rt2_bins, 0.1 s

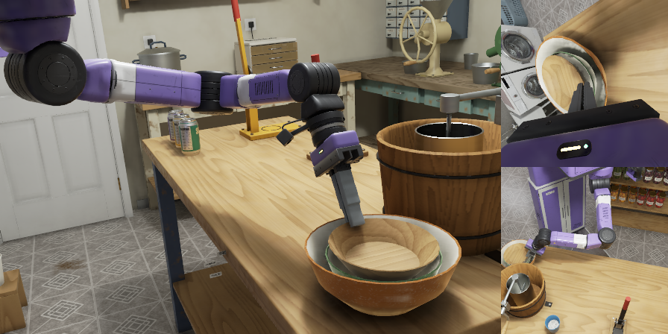R 377 -572 103, -39 -36 -85, 62 58 -53, 2. Camera -409 -754 463, 86 41 -30, 40 -91 -8

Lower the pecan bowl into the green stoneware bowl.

0 128 128 126 128 128 128 255
